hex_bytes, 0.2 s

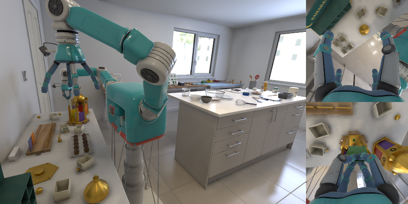R -717 342 1269, -6 99 11, 32 -9 94, 2, tips 0 -7 122, 8 0 122, 0 8 122, -8 0 122. L -246 93 471, 0 100 0, -55 0 83, 126, tips 0 73 123, 73 0 123, 0 -73 123, -73 0 123. Base. Camera 577, 1 27 96, 100 -4 0

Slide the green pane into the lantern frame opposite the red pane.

7F27EF81880C7F0800FFF800800800800800800800800800800800800800800800800800800000800800800800800800800800800800800800800800800
